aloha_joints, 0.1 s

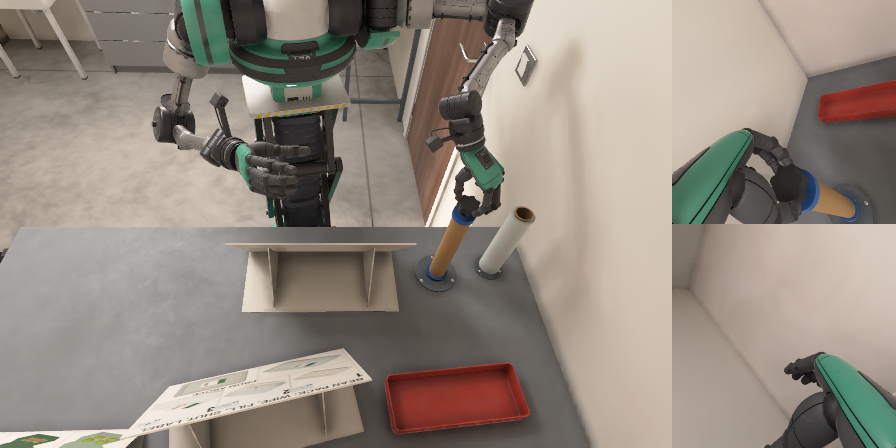R joints -3 26 -10 131 -124 12 -130, 448 -81 489, 36 93 11, 84 -38 39, 96, tips 15 -12 123, 21 106 124, 4 106 125, -13 107 122, -28 104 102. L joints 106 67 -112 115 55 -74 86, 488 296 319, 0 -1 -100, -87 -49 0, 37, tips 13 -20 124, 25 -71 125, 5 -73 125, -10 -43 56, -22 -41 51. Torso joints 454. Base. Camera 956 -162 987, -57 18 -80, 25 97 4
[1.846, 1.162, -1.958, 2.015, 0.959, -1.294, 1.495, 0.39, 0.013, -0.020, 0.124, 0.025, -0.071, 0.125, 0.005, -0.073, 0.125, -0.010, -0.043, 0.056, -0.022, -0.041, 0.051, -0.052, 0.456, -0.166, 2.282, -2.157, 0.201, -2.271, 1.00, 0.015, -0.012, 0.123, 0.021, 0.106, 0.124, 0.004, 0.106, 0.125, -0.013, 0.107, 0.122, -0.028, 0.104, 0.102, 0.454, 0.000, 0.000, 0.000]

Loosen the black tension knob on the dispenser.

[1.823, 0.969, -1.949, 1.888, 1.052, -1.608, 1.966, 0.23, 0.019, -0.066, 0.105, 0.021, -0.048, 0.117, 0.005, -0.050, 0.116, -0.010, -0.043, 0.056, -0.021, -0.041, 0.052, -0.048, 0.449, -0.166, 2.282, -2.162, 0.210, -2.269, 1.00, 0.015, -0.012, 0.123, 0.021, 0.106, 0.124, 0.004, 0.106, 0.125, -0.013, 0.107, 0.122, -0.028, 0.104, 0.102, 0.453, 0.000, 0.000, 0.000]
